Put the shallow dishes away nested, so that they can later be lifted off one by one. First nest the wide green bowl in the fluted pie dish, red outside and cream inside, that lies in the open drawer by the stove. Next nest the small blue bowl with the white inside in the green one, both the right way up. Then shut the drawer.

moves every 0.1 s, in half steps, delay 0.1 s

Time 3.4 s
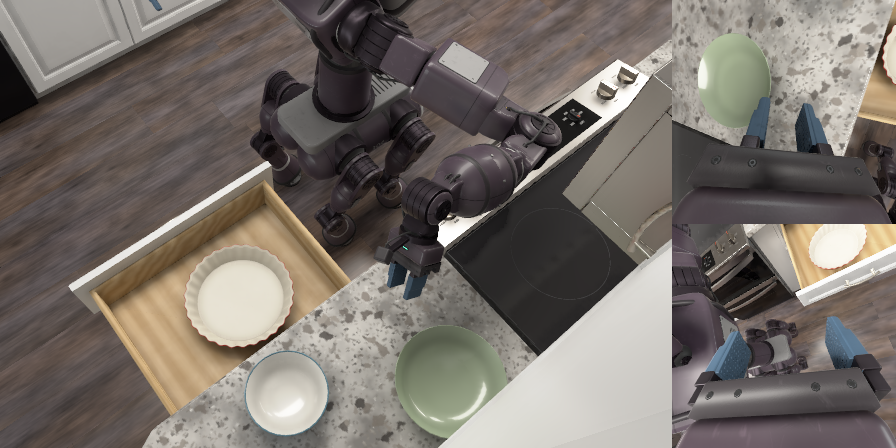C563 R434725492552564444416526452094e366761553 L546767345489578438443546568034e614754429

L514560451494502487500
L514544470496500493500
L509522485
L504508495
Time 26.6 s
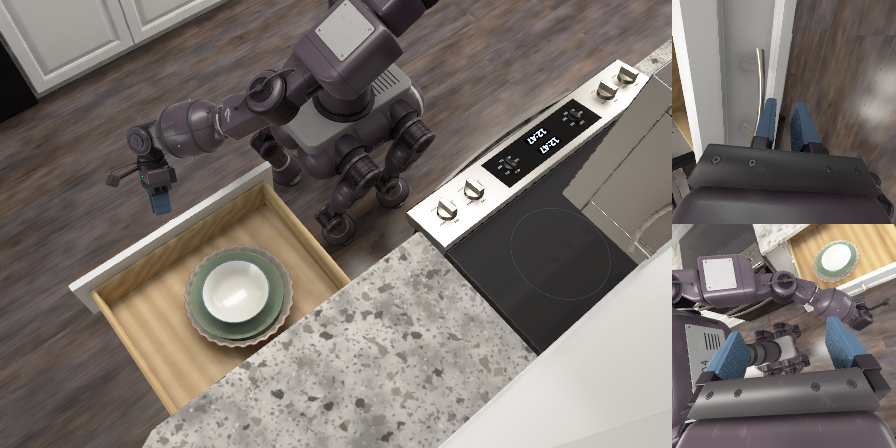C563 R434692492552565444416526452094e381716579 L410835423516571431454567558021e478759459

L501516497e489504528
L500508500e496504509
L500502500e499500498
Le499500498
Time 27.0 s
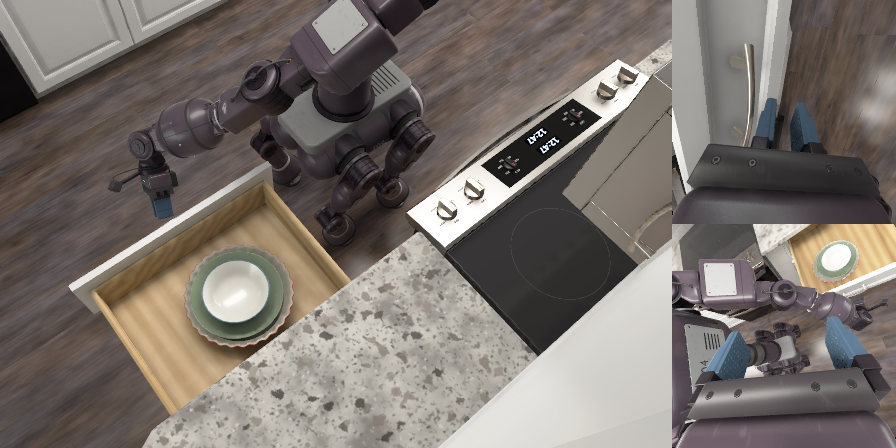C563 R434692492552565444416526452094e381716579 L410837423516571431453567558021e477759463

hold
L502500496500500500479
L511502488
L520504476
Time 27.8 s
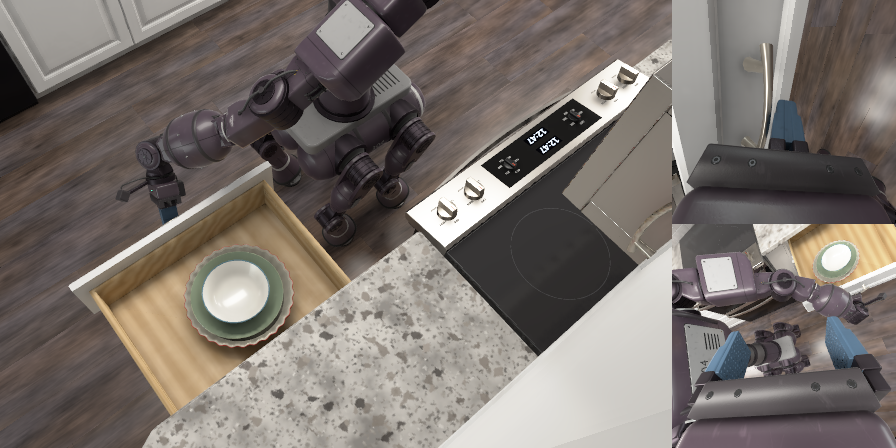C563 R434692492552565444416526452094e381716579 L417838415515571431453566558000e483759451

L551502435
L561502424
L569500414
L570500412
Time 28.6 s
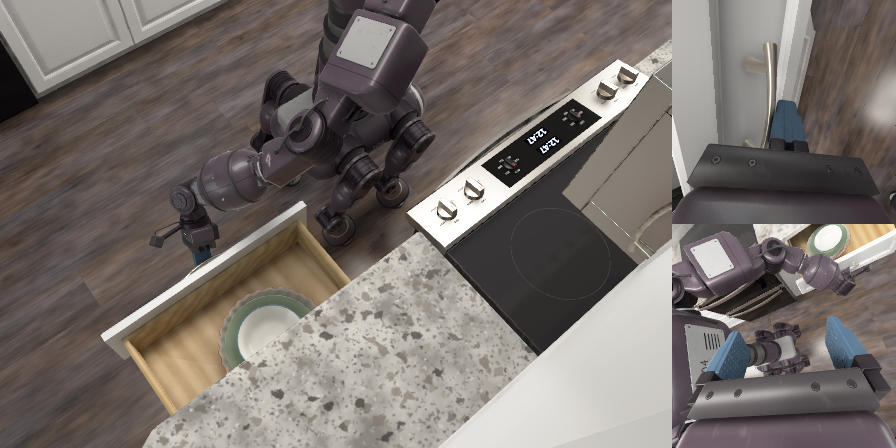C563 R434692492552565444416526452094e381716579 L442838384516571431453567558000e504755427

L572500411
L572500411
L572498411
L572498411
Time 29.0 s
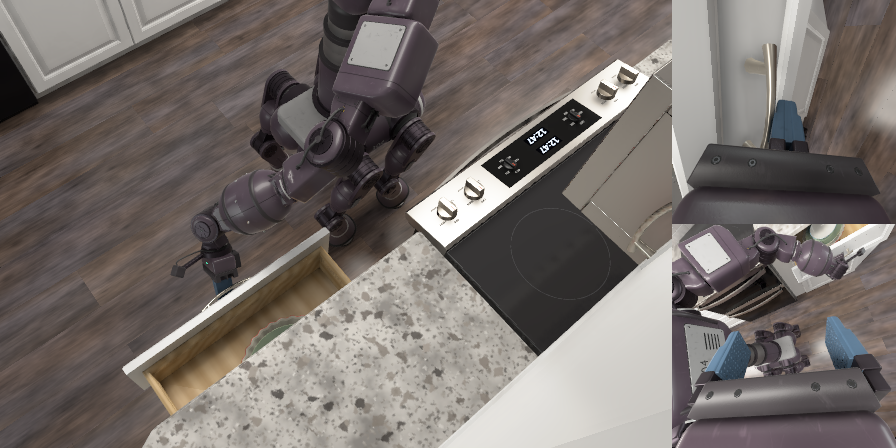C563 R434692492552565444416526452094e381716579 L456838366515571431453567558000e514753420

L573498410
L572498411
L569496414
L562496421
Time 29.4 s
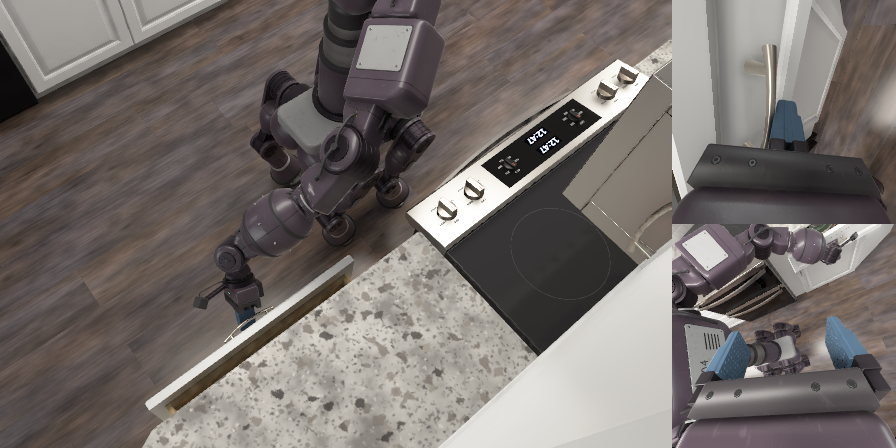C563 R434692492552565444416526452094e381716579 L470839349515571431453567558000e521753417

L553496434
L543496447
L529496463
L520496476
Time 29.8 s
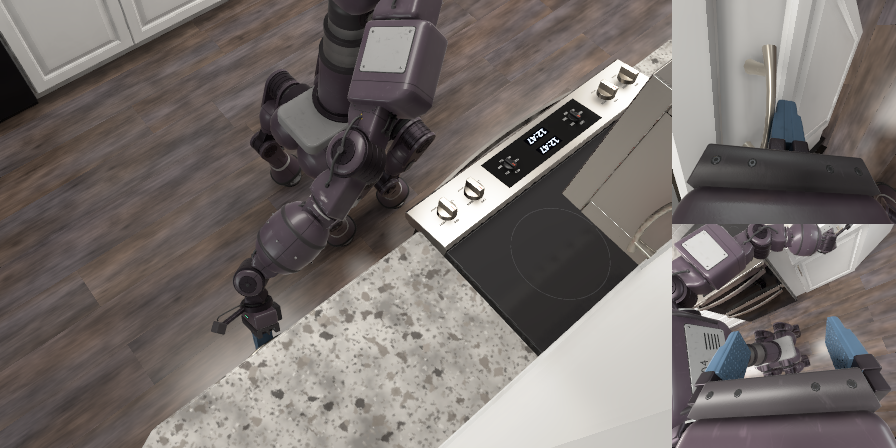C563 R434692492552565444416526452094e381716579 L479838338516571431453567558000e523754417

L509496488
hold
hold
hold
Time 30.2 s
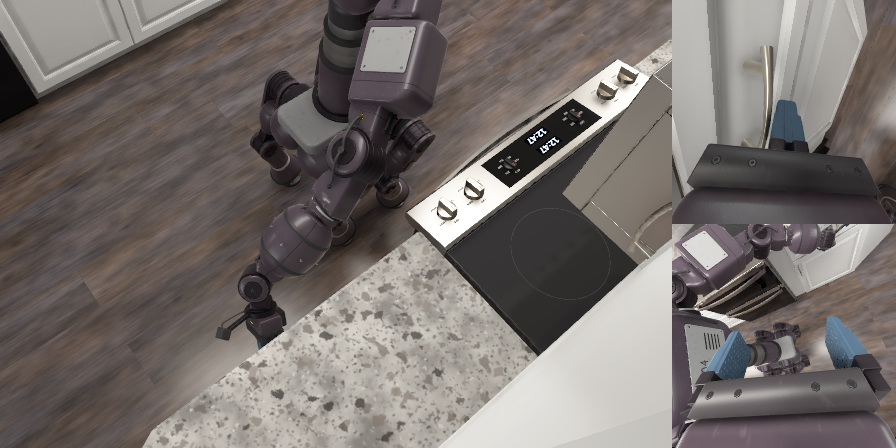C563 R434692492552565444416526452094e381716579 L480838336516571431453567558000e523754417

hold
L490500514500500500540
L476496529500500500540
L461488548500500500540
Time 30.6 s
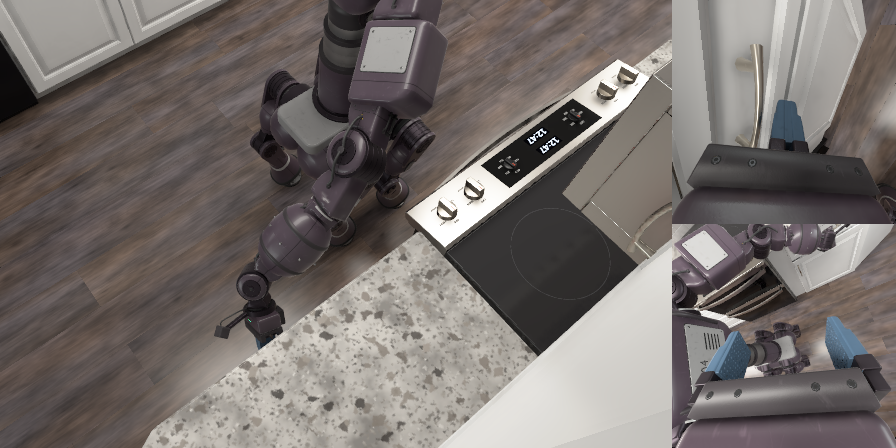C563 R434692492552565444416526452094e381716579 L479838338516571431453567558000e523754417

L453480560499500498540
L446468569500500500540
L445458570500500500540
L449450562500500500540
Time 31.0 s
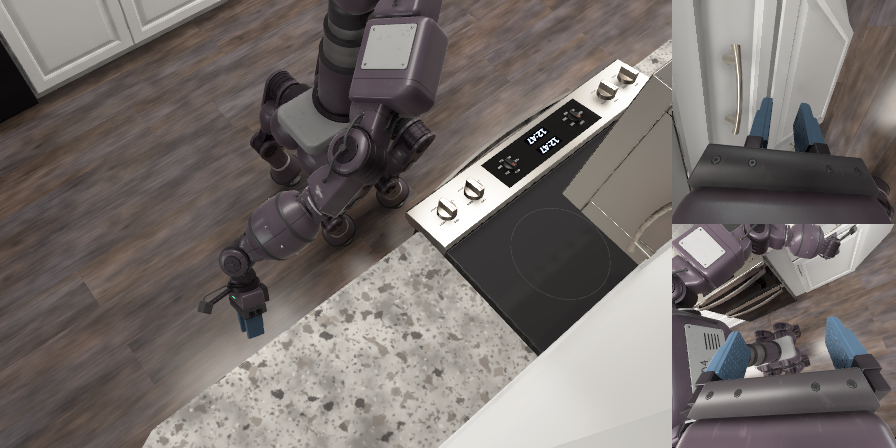C563 R434692492552565444416526452094e381716579 L467832352516570431453567558043e524748413

L457452553502500499540
L469462538502498499536
L480474524
L491488512500500500500
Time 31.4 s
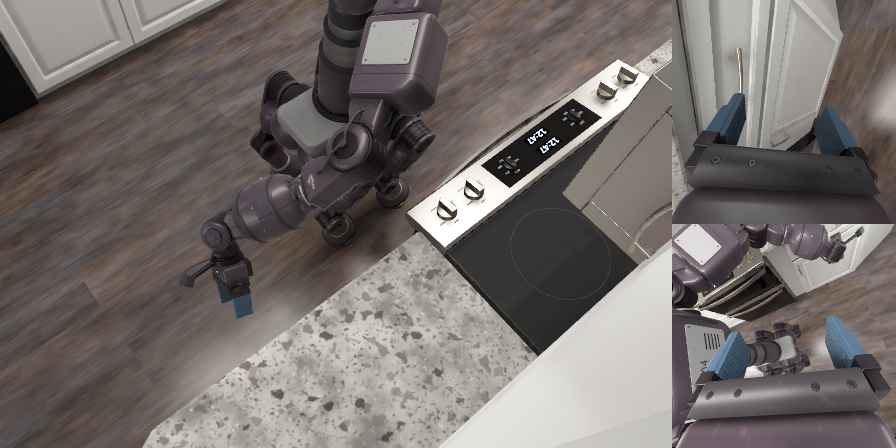C563 R434692492552565444416526452094e381716579 L460824361516571431453567558094e522743412

hold
hold
hold
hold
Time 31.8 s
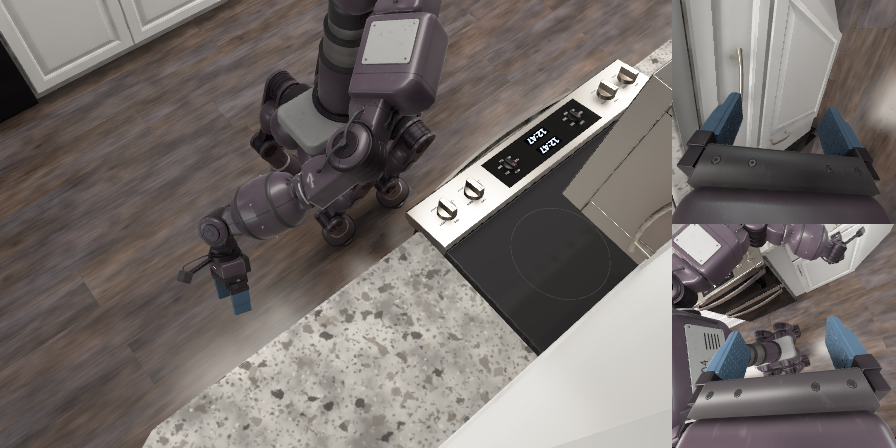C563 R434692492552565444416526452094e381716579 L460823362516571431453567558094e523743412

hold
hold
hold
hold
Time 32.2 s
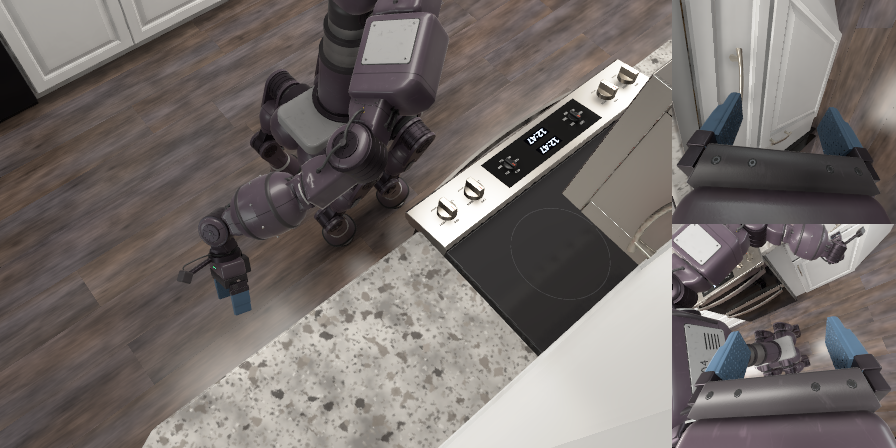C563 R434692492552565444416526452094e381716579 L460823362516571431453567558094e523743412

hold
hold
hold
hold
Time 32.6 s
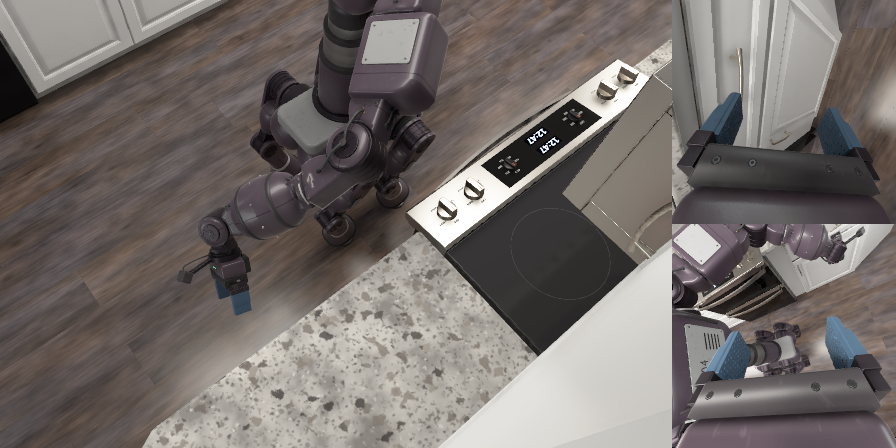C563 R434692492552565444416526452094e381716579 L460823362516571431453567558094e523743412

hold
hold
hold
hold
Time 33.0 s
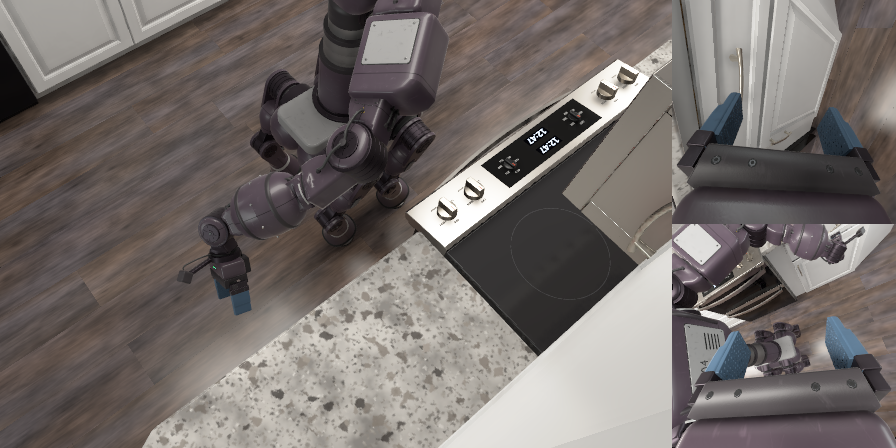C563 R434692492552565444416526452094e381716579 L460823362516571431453567558094e523743412

done
